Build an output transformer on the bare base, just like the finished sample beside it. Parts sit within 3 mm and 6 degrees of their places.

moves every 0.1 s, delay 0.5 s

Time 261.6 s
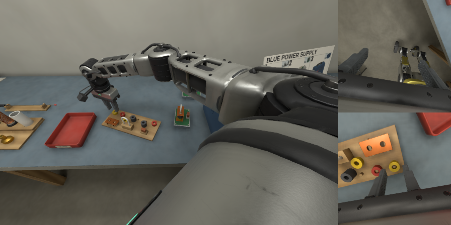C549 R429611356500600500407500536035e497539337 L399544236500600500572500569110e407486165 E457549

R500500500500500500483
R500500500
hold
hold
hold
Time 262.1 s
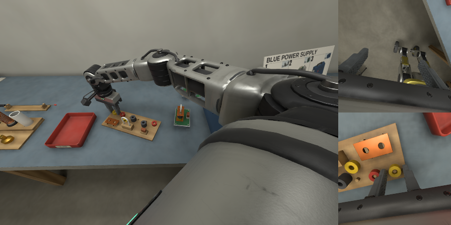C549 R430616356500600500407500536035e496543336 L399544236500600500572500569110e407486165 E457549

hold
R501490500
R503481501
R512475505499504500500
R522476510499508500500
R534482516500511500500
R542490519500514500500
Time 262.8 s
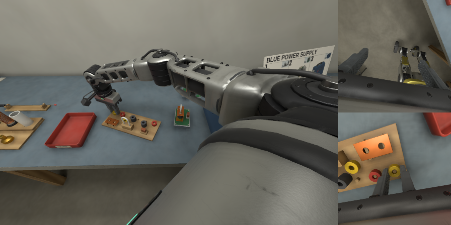C549 R430616356500600500407500536024e496543336 L399544236500600500572500569110e407486165 E457549

R548494520500515500500
R548494519500516499500e545490513
R548494520499516499500
R547494520499515500500
R547495520500515500500
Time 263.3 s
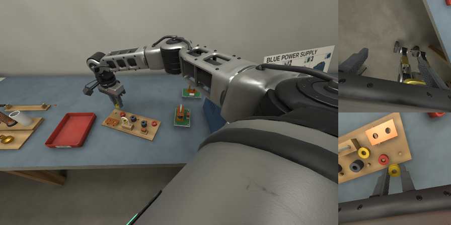C549 R438605360500600500411500545024e507536343 L399544236500600500572500569110e407486165 E457549

R547495519500515499500
R547495519500516499500
R548494520500516500500
R549494520500515500500
R549494520500515500500
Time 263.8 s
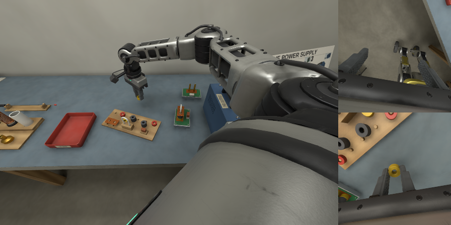C549 R464602371500600500427500568024e532532350 L399544236500600500572500569110e407486165 E457549

R548494519500515500500
R548493519500516500500
R548493520500516500500
R547493521500516499500
R541496519500515499500
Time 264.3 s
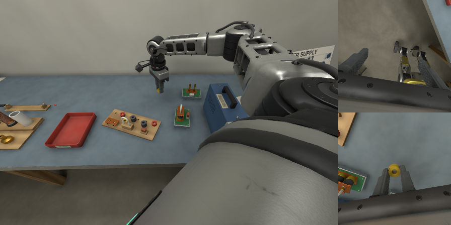C549 R489599382500600500450500586024e553531349 L399544236500600500572500569110e407486165 E457549

R533499515500513500500e511496496
R526502510500509500500
R520503507500505500500
R514508505500502499500
R509510504
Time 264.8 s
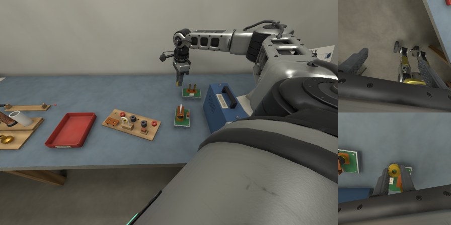C549 R515595393500600500477500597024e568530345 L399544236500600500572500569110e407486165 E457549

R505507502
hold
R500500500
hold
hold
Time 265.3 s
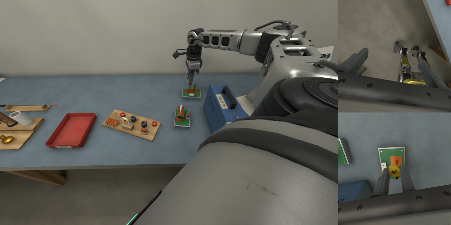C549 R528597398500600500491500600024e572530343 L399544236500600500572500569110e407487165 E457549

R500502500500501501500
R499504501
R500505501
R499506500
R500510500
R499514500
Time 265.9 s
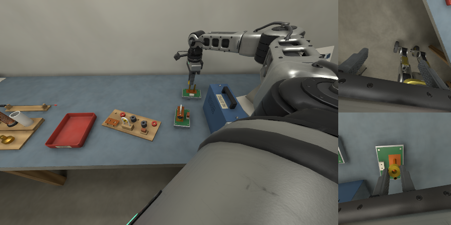C549 R529599399501600500491500600024e572530343 L399544236500600500572500569110e407487165 E457549

R500516500
R500516500
R500517500
R499516500
R499513500
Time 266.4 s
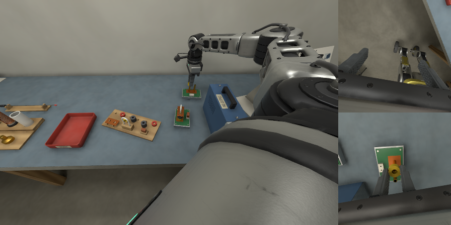C549 R529602399500600500492500600024e572531343 L399544236500600500572500569110e407487165 E457549

R499508500
R499504500
hold
hold
R500501500500500500514
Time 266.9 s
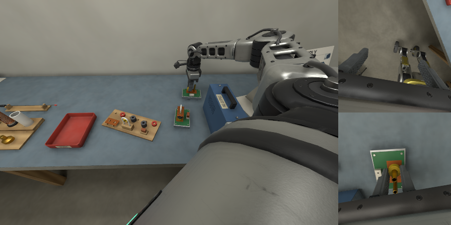C549 R529611399500600500492500600024e570533344 L399544236500600500572500569110e407487165 E457549

R500501500500500500509
R500501500
hold
R500498500
R501490500
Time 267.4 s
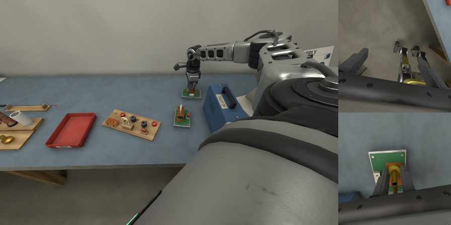C549 R529613399500600500492500600024e569534344 L399544236500600500572500569110e407487165 E457549

R501480500
R501469499
R498462498
R486466490
R472476480499500500505
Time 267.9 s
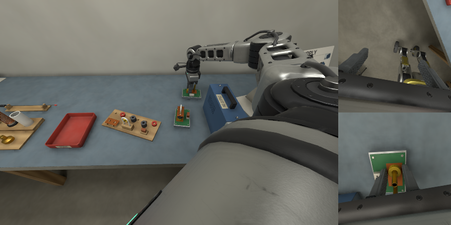C549 R529613399500600500492500600033e569534344 L399544236500600500572500569110e407487165 E457549

R462490474499501500500
R458500471
R457505470500501500497e486497508
R457505470
R456504470500501500500
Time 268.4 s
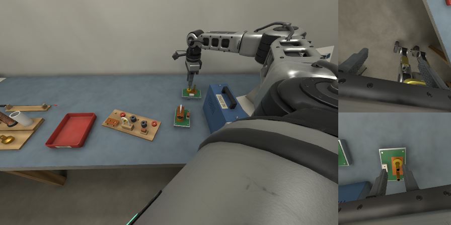C549 R525596396500600500492500600033e573530342 L399544236500600500572500569110e407487165 E457549

R456505469
R457505469
R457505469500501500500
R457505469500501501505
R458505470500501501503
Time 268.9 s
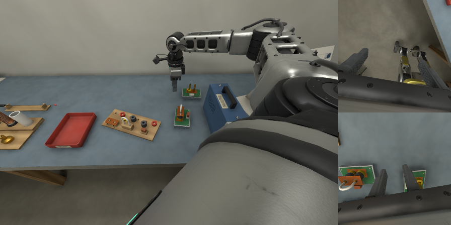C549 R503596380500600500494500600035e567529345 L399544236500600500572500569110e407486165 E457549

R458505470
R459505470500501500500e461501503
R462506473
R467506477
R474507481
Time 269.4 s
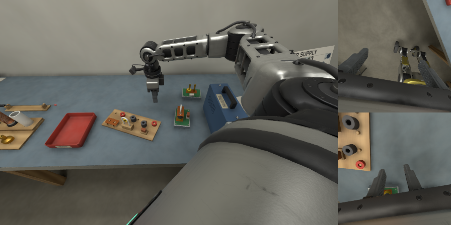C549 R480599363500600500496500600040e552531349 L399544236500600500572500569110e407486165 E457549

R481509486500501500500
R487511491
R492512494
R497508497
hold
